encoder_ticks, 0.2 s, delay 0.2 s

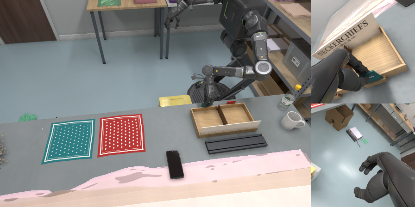R joints 78 19 -59 106 46 -108 66, 487 -35 324, -1 0 -100, 100 0 -1, 40, tips 15 19 124, 24 74 125, 6 75 125, -10 40 66, -21 39 59. L joints 29 66 -45 103 29 -101 124, 384 506 72, 5 8 -100, 6 -100 -8, 0, tips 15 -38 125, 24 -51 126, 6 -53 125, -10 -43 56, -22 -42 51. Torso joints 310. Base. Camera 895 1246 1081, -14 -62 -77, -98 21 1
2939,2263,1374,3256,2567,815,2804,40,15,19,124,24,74,125,6,75,125,-10,40,66,-21,39,59,2376,2798,1535,3222,2380,894,3454,0,15,-38,125,24,-51,126,6,-53,125,-10,-43,56,-22,-42,51,310,0,0,2048

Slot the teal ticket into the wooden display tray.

2940,2263,1375,3256,2568,815,2804,41,15,19,124,24,74,125,6,75,125,-10,41,66,-21,39,59,2395,2799,1509,3195,2408,929,3428,0,18,-53,118,23,-47,124,5,-45,120,-10,-44,56,-21,-42,51,310,0,0,2048
